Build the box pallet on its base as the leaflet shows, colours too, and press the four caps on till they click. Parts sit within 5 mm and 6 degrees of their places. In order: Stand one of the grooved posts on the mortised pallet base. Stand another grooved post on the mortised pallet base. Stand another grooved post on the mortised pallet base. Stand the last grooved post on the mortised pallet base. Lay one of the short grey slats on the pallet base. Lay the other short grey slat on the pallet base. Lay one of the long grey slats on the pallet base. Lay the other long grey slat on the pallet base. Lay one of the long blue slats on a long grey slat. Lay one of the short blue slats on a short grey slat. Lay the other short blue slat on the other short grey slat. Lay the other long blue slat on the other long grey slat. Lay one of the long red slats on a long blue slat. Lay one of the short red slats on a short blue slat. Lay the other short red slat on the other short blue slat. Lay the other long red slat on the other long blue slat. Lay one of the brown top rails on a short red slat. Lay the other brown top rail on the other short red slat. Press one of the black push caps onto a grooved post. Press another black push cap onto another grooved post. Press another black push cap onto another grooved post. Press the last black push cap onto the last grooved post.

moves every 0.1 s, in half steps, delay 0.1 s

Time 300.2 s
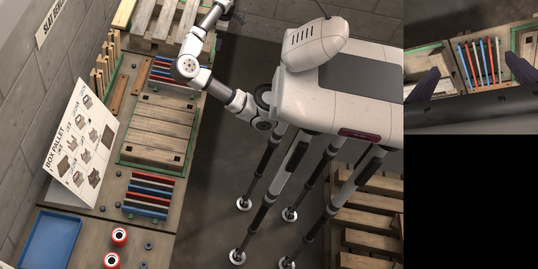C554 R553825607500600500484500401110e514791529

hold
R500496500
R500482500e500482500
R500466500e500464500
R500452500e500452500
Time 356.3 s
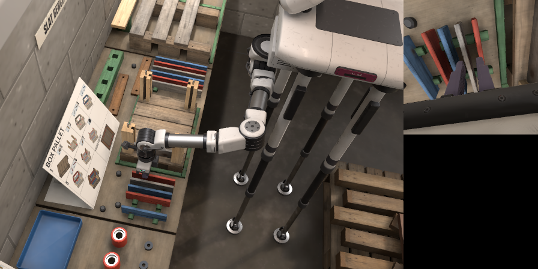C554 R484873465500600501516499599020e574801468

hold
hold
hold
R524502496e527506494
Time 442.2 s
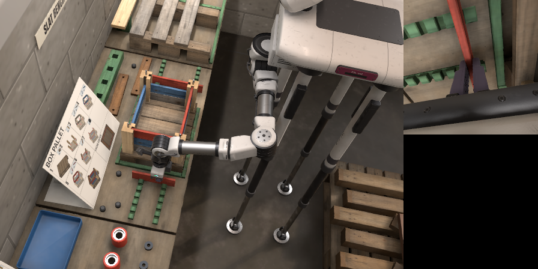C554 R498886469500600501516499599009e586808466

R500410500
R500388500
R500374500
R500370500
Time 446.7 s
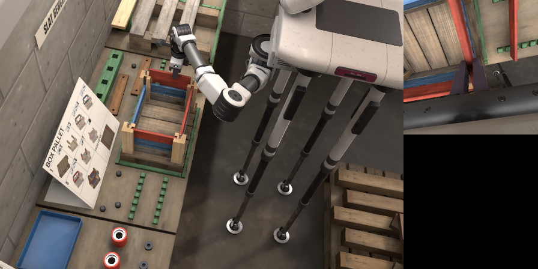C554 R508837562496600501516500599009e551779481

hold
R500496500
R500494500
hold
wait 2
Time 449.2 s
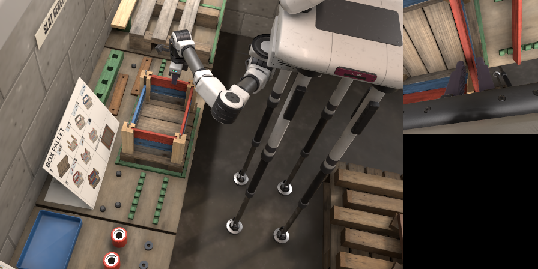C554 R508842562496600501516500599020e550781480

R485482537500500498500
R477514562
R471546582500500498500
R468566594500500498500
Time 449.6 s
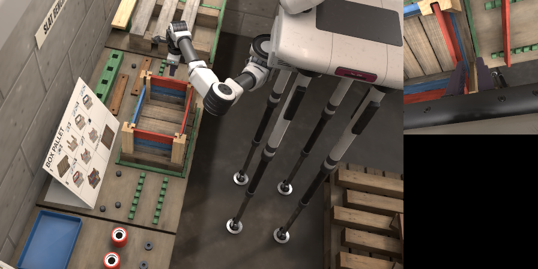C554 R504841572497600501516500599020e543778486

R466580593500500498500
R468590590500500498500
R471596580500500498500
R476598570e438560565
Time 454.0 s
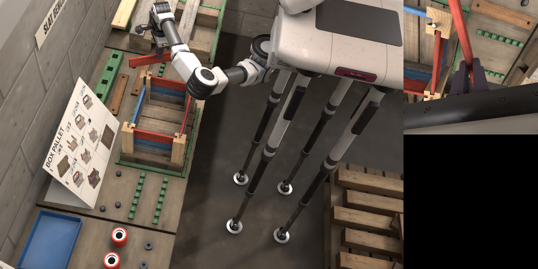C554 R488829581500600501461499592009e529776499

R444472401500434500500
R457486392500434500500
R468498385500434502500
R480508384498436502500
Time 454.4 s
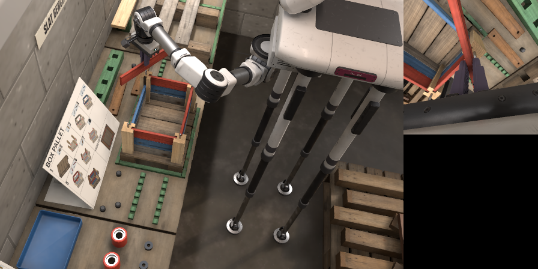C554 R476822560501600501423500563009e537772494

R490516389498442500500
R494516407500452500500
R496514433500464500500
R497508462500478500500e513510487
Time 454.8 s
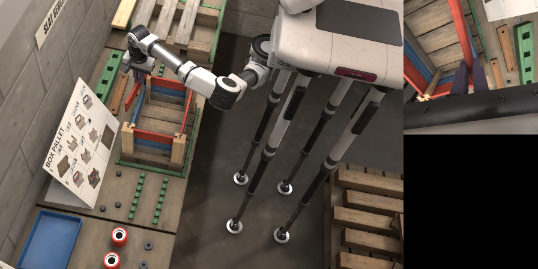C554 R472825538500600501403500526009e547772486

R499502484e505506494
hold
R500500500
hold
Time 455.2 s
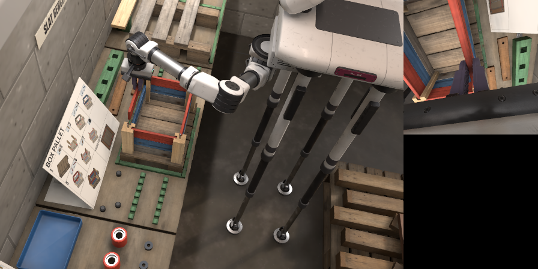C554 R472826533500600501401500516009e549772484

hold
hold
R500520500
R502538500498500500500
R502542500
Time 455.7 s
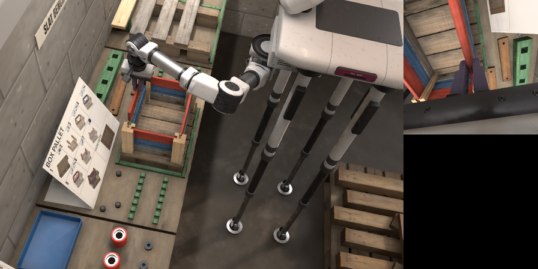C554 R472828533500600501401500516009e549773484

R500534502
R500530500
R500532500
R500544500
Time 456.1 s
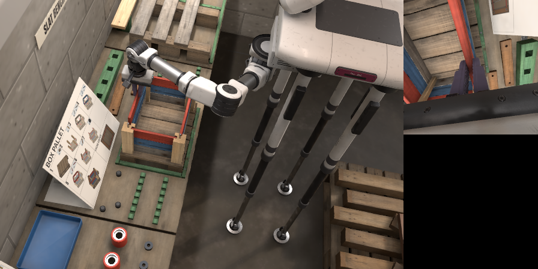C554 R472836533500600500401500516009e548776483

R500556500
R500550500
R500538500
R500518500
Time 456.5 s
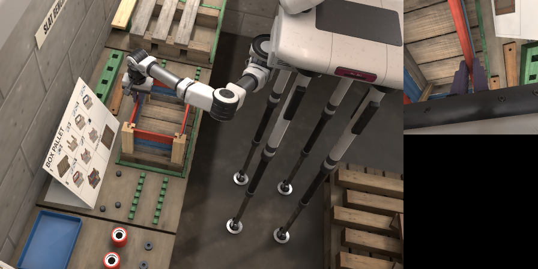C554 R472846533500600500401500516009e547780482

R502512500
hold
hold
R502512500500500500540
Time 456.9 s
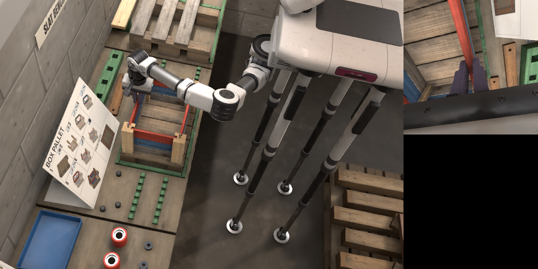C554 R472846533499600500401499516009e547781482

R500512500500500500540
R500512500500500498540
R500512500500500498540
R500506500500500500540
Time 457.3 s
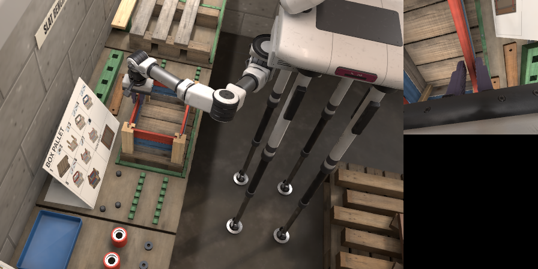C554 R472848533500600501401500516024e547781482

R502498500500500500531
hold
hold
hold
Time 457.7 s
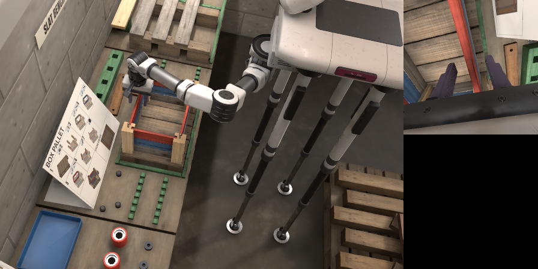C554 R472848533500600501401500516057e547782482

hold
R500486500
R498462500
R497448506
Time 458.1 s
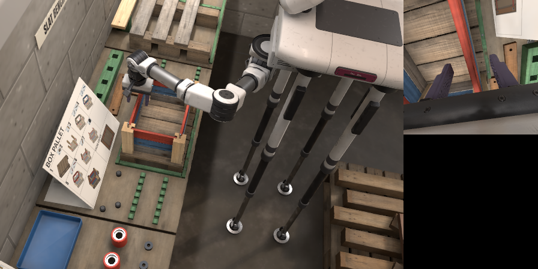C554 R472846533500600501401500516062e547781482

R492448517
R482464541
R468484568
R458498591
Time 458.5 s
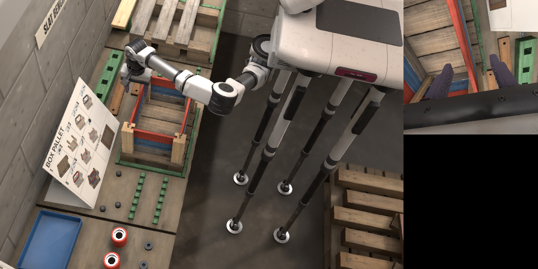C554 R470837539500600501401500516062e545777485

R451502604e422508562
R450506610
R454512612
R462528611
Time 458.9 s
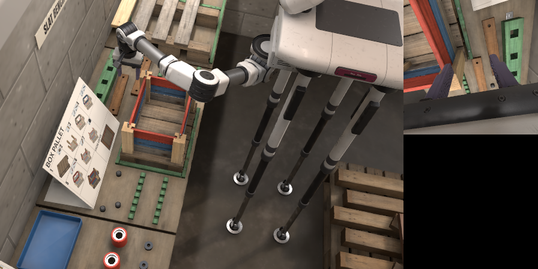C554 R460837561501600501401501516062e529777498

R475548606
R490570593
R507588577
R523602560
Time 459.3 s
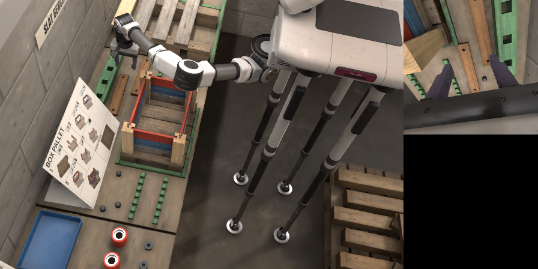C554 R456849582501600500401501516062e517782513

R534608547
R537606535
R537600531
R532584525
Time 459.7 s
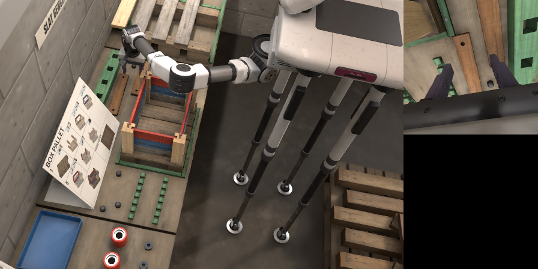C554 R463871591501600501401501516062e512791517

R523560518
R513534511
R506514505
hold
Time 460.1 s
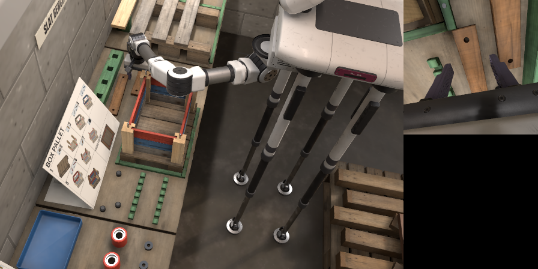C554 R467882595501600501401500516062e510797519

hold
hold
hold
Re499466512
Re498440524
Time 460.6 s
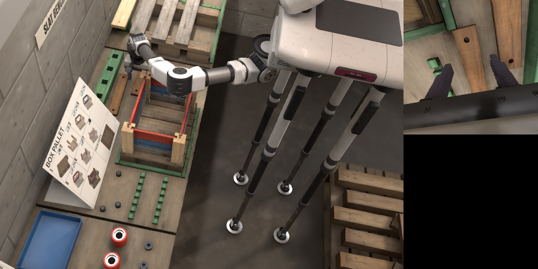C554 R467882594501600501401500516062e510798519

Re500434528
Re501440530
R498498500e501448530
R498498500
